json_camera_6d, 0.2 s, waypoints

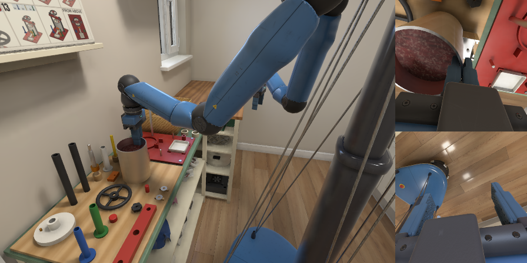R 353 -157 1196, -1 88 47, 53 -39 75, 94. L -237 38 808, 0 88 47, 18 -46 87, 7. Base. Camera 557, 1 -88 -47
{"right": {"position": [0.353, -0.157, 1.196], "rotation": [-0.848, -0.252, 0.467, 0.530, -0.392, 0.752], "gripper": 0.094}, "left": {"position": [-0.237, 0.038, 0.808], "rotation": [-0.984, -0.085, 0.155, 0.177, -0.460, 0.870], "gripper": 0.007}, "base": [0.000, 0.000, 0.000]}

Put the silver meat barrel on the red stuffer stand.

{"right": {"position": [0.354, -0.157, 1.196], "rotation": [-0.848, -0.253, 0.466, 0.530, -0.391, 0.752], "gripper": 0.094}, "left": {"position": [-0.201, -0.036, 0.835], "rotation": [-0.979, -0.177, 0.102, 0.179, -0.501, 0.847], "gripper": 0.000}, "base": [0.000, 0.000, 0.000]}
